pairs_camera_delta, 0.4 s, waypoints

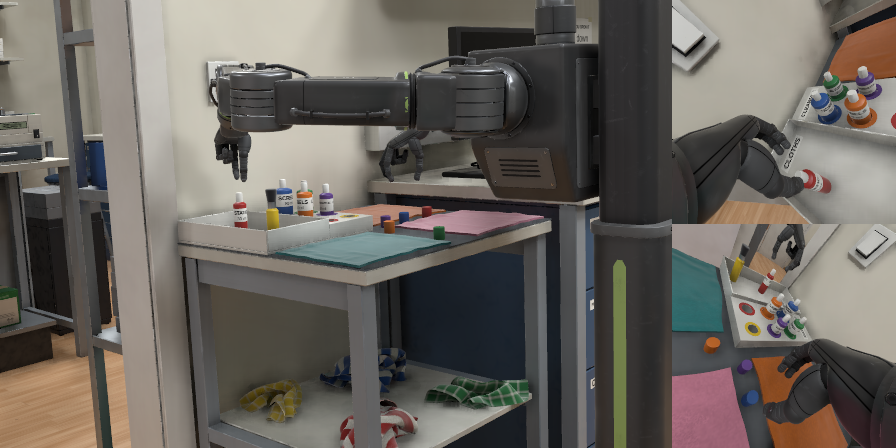R 145 -103 1852, 5 99 15, -100 3 7, 42, tips 13 12 105, 20 66 106, 5 67 105, -9 34 56, -18 33 50. L -184 -97 1699, 5 99 16, 24 14 -96, 38, tips 12 -14 105, 19 -65 106, 6 -65 105, -8 -34 55, -18 -33 50. Base. Camera 1095, -5 -99 -15

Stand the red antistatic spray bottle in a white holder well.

R: position x=+0 y=+0 z=+0 rotation rx=+0.1 ry=+0.0 rz=+0.0 thumb thumb_x=+0 thumb_y=+0 thumb_z=+0 index index_x=+0 index_y=+0 index_z=+0 middle middle_x=+0 middle_y=+0 middle_z=+0 ring ring_x=+0 ring_y=-1 ring_z=-1 little little_x=+0 little_y=+0 little_z=+0 | L: position x=-5 y=+55 z=+3 rotation rx=-0.1 ry=-0.2 rz=+0.0 grip=-1 thumb thumb_x=+0 thumb_y=+0 thumb_z=+0 index index_x=+0 index_y=-1 index_z=+0 middle middle_x=+0 middle_y=+0 middle_z=+0 little little_x=+0 little_y=+0 little_z=+0 | base forward=+0 left=+0 turn_left=+0.0
